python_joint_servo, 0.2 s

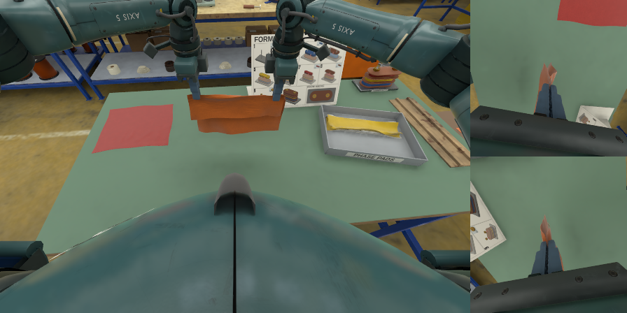R joints 91 24 -87 73 -91 93 -39, 553 -123 1088, 1 0 -100, -100 3 -1, 2. L joints 100 21 -103 70 -78 84 -45, 560 115 1088, 0 0 -100, 100 -3 0, 2. Torso joints 502. Base. Head 0 55. Camera 101 1 1419, 57 0 -82, 0 -100 0
right.servo_j([1.580, 0.417, -1.524, 1.277, -1.584, 1.621, -0.680])
right.gripper.move(0.002)
left.servo_j([1.737, 0.367, -1.796, 1.222, -1.368, 1.467, -0.779])
left.gripper.move(0.002)
torso.move(0.502)
base.move(0.000, 0.000, 0.000)
head.move(-0.002, 0.962)

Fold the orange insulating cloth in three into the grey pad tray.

right.servo_j([1.580, 0.418, -1.524, 1.278, -1.585, 1.622, -0.680])
right.gripper.move(0.003)
left.servo_j([1.738, 0.367, -1.796, 1.222, -1.368, 1.468, -0.778])
left.gripper.move(0.003)
base.move(0.005, -0.026, -0.010)
head.move(0.000, 0.961)
